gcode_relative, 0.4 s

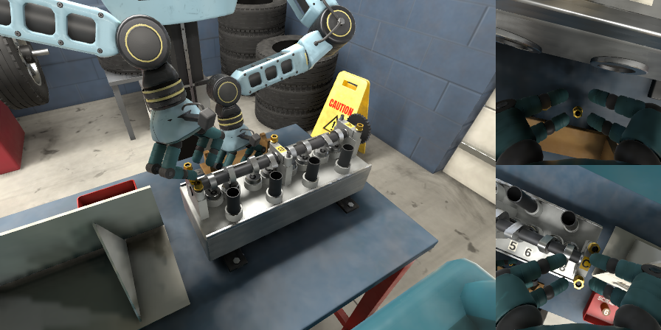R 444 -113 176, 27 12 -96, 41 -91 0, 26, tips 19 -21 109, 19 21 109, -19 21 109, -19 -21 109. L 328 37 16, 29 7 -96, 22 -98 0, 22, tips 19 19 108, 19 -19 108, -19 -19 108, -19 19 108. Base. Camera 796 -202 509, -66 35 -66, 48 88 0

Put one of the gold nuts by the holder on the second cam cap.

T1 G91 G1 X0.0 Y0.0 Z0.0 A0.0 B0.0 C0.0 S26.1
T2 G91 G1 X-0.5 Y0.6 Z-10.3 A0.0 B0.0 C0.0 S24.1
T2 M100 (thumb) 0.0 3.1 1.2
T2 M100 (index) 0.0 -2.5 1.2
T2 M100 (middle) 0.0 -2.8 1.2
T2 M100 (ring) 0.0 3.9 1.2
